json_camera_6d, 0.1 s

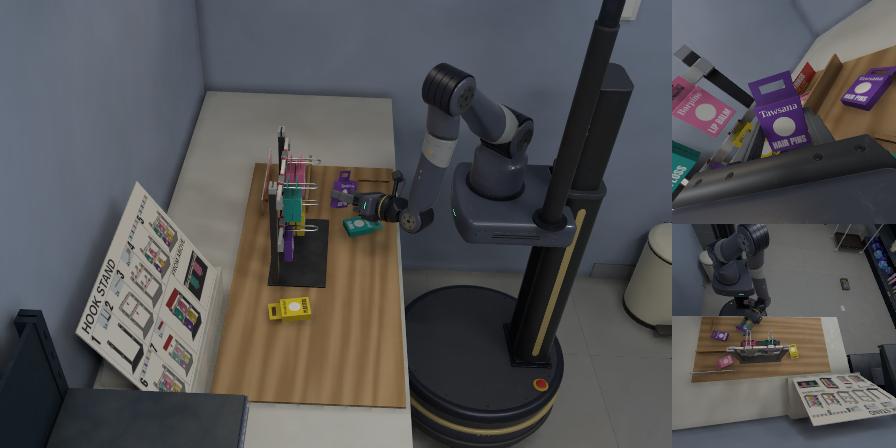R 17 -79 1858, -81 -28 52, 56 -8 82, 55. Base. Camera 1277, 3 -76 -65
{"arm": {"position": [0.017, -0.079, 1.858], "rotation": [0.188, -0.958, -0.219, 0.561, -0.078, 0.824], "gripper": 0.055}, "base": [0.000, 0.000, 0.000]}

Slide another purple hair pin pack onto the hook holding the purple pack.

{"arm": {"position": [0.014, -0.038, 1.835], "rotation": [0.035, -0.912, -0.408, 0.392, -0.363, 0.845], "gripper": 0.053}, "base": [0.000, 0.000, 0.000]}
